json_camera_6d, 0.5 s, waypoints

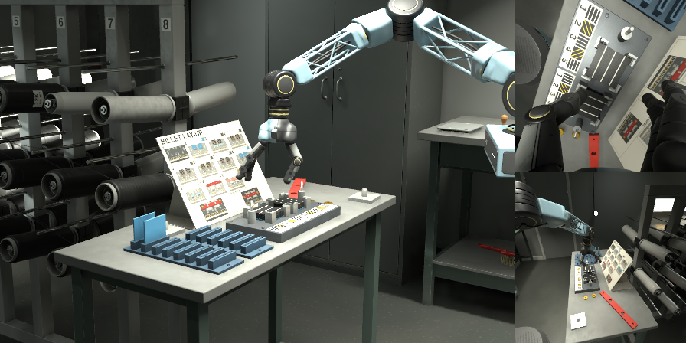R 57 15 2245, -3 99 13, -98 -6 19, 98, tips 0 -35 176, 30 107 170, 0 86 178, -30 107 170. Base. Camera 1509, 0 -98 -22
{"arm": {"position": [0.057, 0.015, 2.245], "rotation": [-0.191, 0.122, -0.974, -0.981, -0.059, 0.186], "gripper": 0.098, "thumb": [0.000, -0.035, 0.176], "index": [0.030, 0.107, 0.170], "middle": [0.000, 0.086, 0.178], "ring": [-0.030, 0.107, 0.170]}, "base": [0.000, 0.000, 0.000]}

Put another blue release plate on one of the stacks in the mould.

{"arm": {"position": [-0.043, 0.029, 2.170], "rotation": [0.330, 0.388, -0.860, -0.941, 0.061, -0.334], "gripper": 0.098, "thumb": [0.000, -0.036, 0.176], "index": [0.030, 0.108, 0.169], "middle": [0.000, 0.086, 0.178], "ring": [-0.030, 0.108, 0.169]}, "base": [0.000, 0.000, 0.000]}
